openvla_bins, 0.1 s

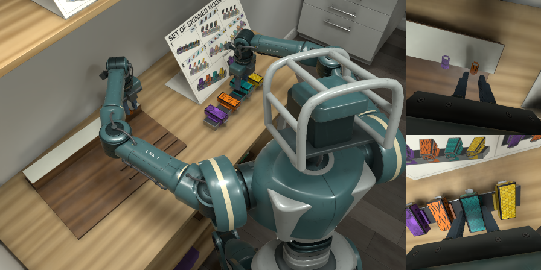R 150 -201 1397, 3 60 80, 62 -64 45, 37. L -267 -98 1328, 4 60 80, 69 -60 41, 24. Base. Camera 1876, -3 -60 -80

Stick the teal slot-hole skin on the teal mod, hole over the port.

129 130 130 128 128 128 0 128 128 128 128 128 128 56 128 128 128
